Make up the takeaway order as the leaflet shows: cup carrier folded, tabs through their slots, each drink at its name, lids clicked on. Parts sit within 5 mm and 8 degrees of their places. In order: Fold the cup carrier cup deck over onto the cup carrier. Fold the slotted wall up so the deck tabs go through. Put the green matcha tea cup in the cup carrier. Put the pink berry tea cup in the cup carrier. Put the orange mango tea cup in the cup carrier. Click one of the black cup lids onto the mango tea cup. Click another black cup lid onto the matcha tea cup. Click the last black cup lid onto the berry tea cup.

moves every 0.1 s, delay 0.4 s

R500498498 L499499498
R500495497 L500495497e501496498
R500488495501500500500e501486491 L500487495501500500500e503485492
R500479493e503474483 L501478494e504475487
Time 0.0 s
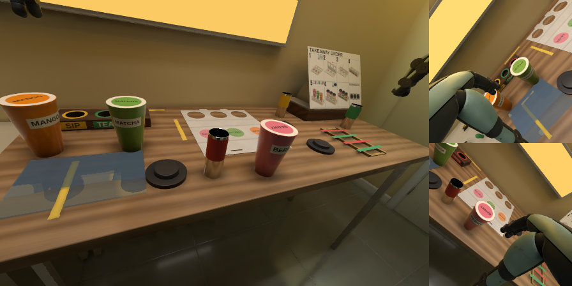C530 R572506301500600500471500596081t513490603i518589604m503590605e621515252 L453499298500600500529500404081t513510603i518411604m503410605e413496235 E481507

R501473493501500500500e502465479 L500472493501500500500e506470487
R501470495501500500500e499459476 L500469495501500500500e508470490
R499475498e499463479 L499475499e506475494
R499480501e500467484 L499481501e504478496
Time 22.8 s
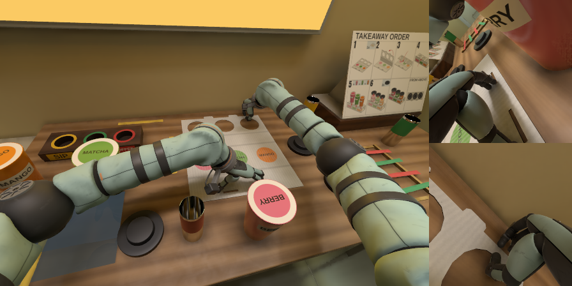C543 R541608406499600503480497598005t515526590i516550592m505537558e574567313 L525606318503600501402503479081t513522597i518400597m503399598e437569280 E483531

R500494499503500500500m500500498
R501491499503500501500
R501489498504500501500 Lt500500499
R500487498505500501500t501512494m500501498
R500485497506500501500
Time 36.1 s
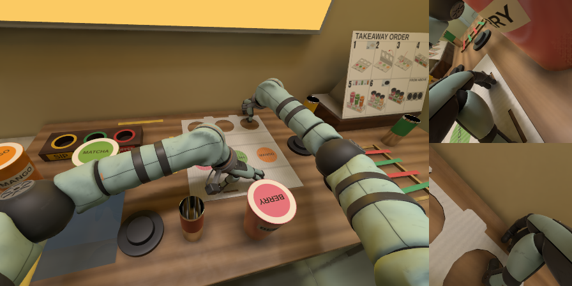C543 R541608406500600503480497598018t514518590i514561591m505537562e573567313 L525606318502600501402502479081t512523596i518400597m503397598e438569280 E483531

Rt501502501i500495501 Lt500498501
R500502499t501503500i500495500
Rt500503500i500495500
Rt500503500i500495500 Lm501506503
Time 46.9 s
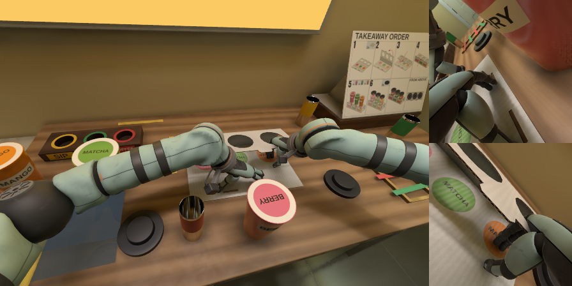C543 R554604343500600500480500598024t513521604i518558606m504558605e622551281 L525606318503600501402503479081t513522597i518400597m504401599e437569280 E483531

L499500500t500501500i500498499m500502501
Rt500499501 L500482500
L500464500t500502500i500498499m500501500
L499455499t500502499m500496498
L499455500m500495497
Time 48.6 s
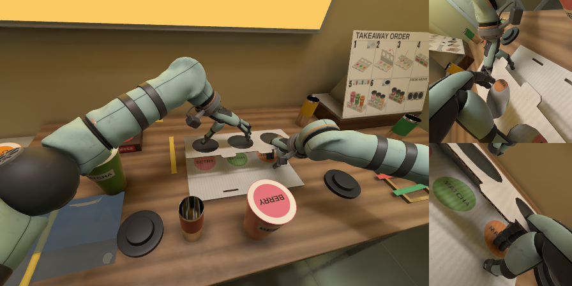C543 R554604342500600500480500598024t513521604i518558605m504558605e622551280 L514585341501600499402501479081t513525595i518397596m504397597e445553283 E483531

Ri500500501 L500520499
Rt498498501 L499515498
L499513498
L499511499
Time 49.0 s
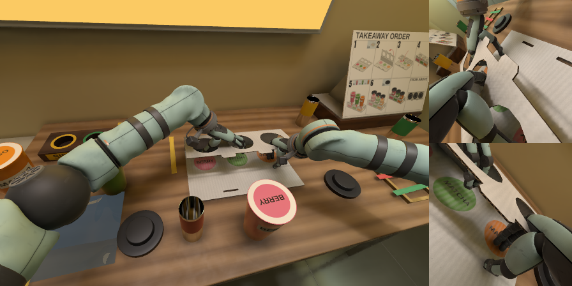C543 R554604342500600500480500598024t513521604i518558605m504558605e622551280 L513600342501600500402501479081t513525595i518397596m504397597e446561282 E483531

L499506500500501500500t500499500
Rt499497500
Lm500500501
Rt499496500 Lm500500502
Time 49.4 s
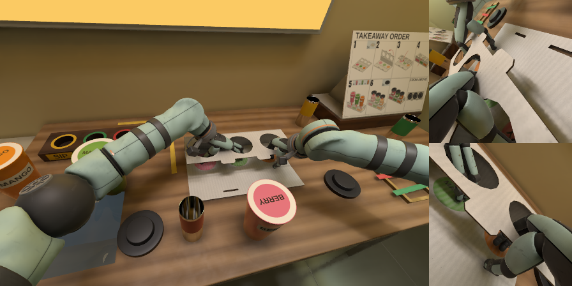C543 R554604342500600500480500598024t513522605i518558606m504558605e622551281 L513607342501600500402501479081t513525595i518397596m504397596e446565281 E483531

R500501499t499492500i500505499m500505500 Lt499500500i500501500m500499500
R501496498t499485500i500512499m500510500 Lt500496502i500504502m500500501
R502492496t499483500i500513499 Lt500495503i500505503
R501490494t500489500i500506500 Li500504502m500502501
R500485494t501500500i500500501
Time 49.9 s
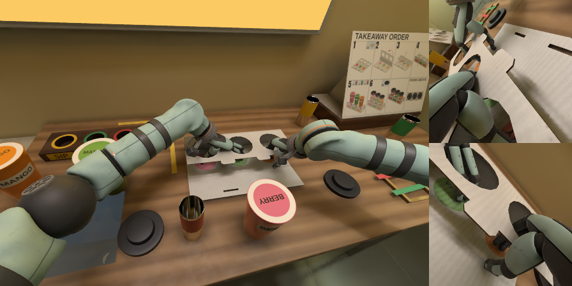C543 R554604342500600500480500598024t512521604i518558606m504558605e622552281 L513607343502600501402502480081t513525595i518397596m503397596e447566282 E483531

R500474497t501504500
R500467500
R499465500
R501467494
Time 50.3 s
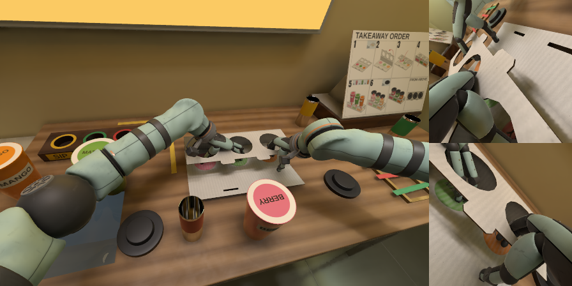C543 R554602340500600500480500598049t511507604i518569605m504567605e623548279 L513607342502600500402502480081t514525595i518399597m504395596e446566281 E483531

R503471483
R504479480
R502490488
R500497497
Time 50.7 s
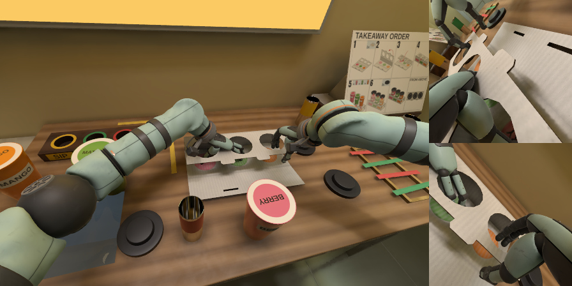C543 R554589340500600500480500598045t512510604i518568606m504568605e623540278 L513607342501600500402501480081t514525595i518399597m504395595e447566281 E483531

hold
hold
Rt503502500i500502500
Rt522512500i501515498m500508501
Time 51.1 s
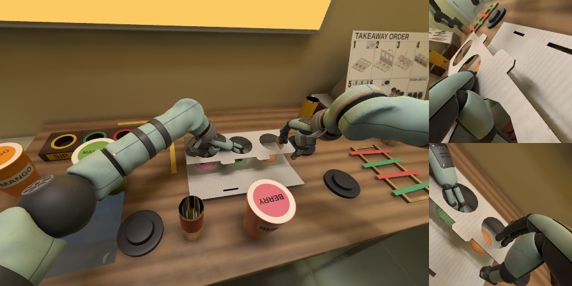C543 R556581334500600500480500598045t512510604i518568606m504568605e623528271 L513607342501600500402501480081t513525595i518399597m503395595e447566282 E483531

Rt541531490i502532492m500527501
Rt542549476i504543482m500545492
Rt521558464i504534481m500546484
Rt494551466i502518487
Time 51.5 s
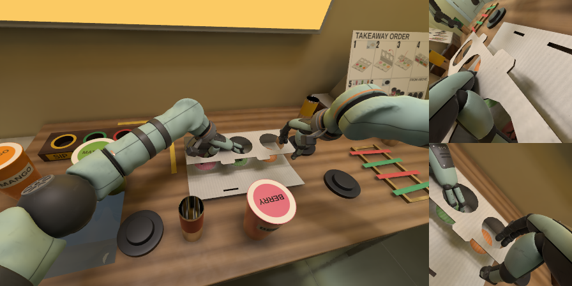C543 R556581334500600500480500598045t513511604i518568606m504568605e623528271 L513607342501600500402501480081t514525595i518399597m504395595e447566281 E483531

Rt486531478i501508493
Rt491512491i501506494m500508492
Rt493504499
R503499494498497499500
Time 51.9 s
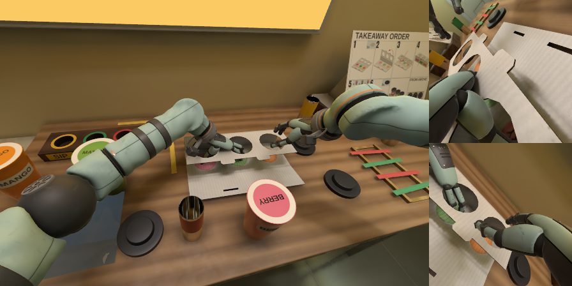C543 R556581334500600500480500598042t562556584i521610591m504611600e623528271 L513607342501600500402501480081t514525595i518399597m504395595e447566281 E483531

R508499482495492497500
R512498472492487495500t499501500
R514497469491486495500
R514497469491486496500t501500499
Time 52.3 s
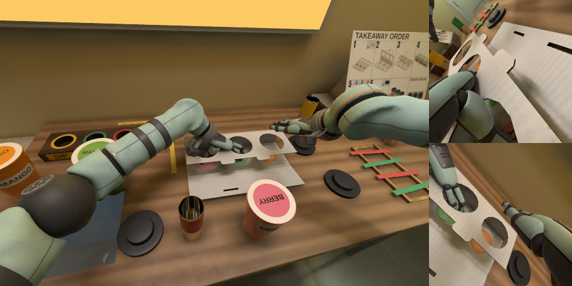C543 R556581334500600500480500598025t550586563i523620582m503627588e623528271 L513607342501600500402501480081t514525595i518399597m504395595e447566281 E483531

R514498469491486495500
R514499469490486495500t499500500
R514499469490486495500t499500500
R514499468490486495500
